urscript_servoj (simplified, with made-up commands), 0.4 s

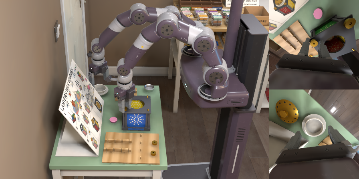R joints 3 56 16 65 0 43 -134, 565 -213 70, 0 0 -100, -74 -67 0, 92. L joints -11 25 32 91 0 33 142, 447 113 131, -1 0 -100, -75 -66 1, 32. Torso joints 758. Base. Camera 552 1551 1213, -9 -82 -56, -100 9 1
right: servoj([0.0460, 0.9729, 0.2766, 1.1364, -0.0057, 0.7543, -2.3440])
right: rq_move(4)
left: servoj([-0.1917, 0.4324, 0.5523, 1.5841, 0.0074, 0.5799, 2.4777])
left: rq_move(167)
set_torso([0.758])
set_base([0.000, 0.000, 0.0000])

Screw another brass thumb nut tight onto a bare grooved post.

left: servoj([-0.1966, 0.4273, 0.5547, 1.5888, -0.0056, 0.5726, 2.5947])
left: rq_move(208)
set_base([0.000, 0.000, 0.0003])
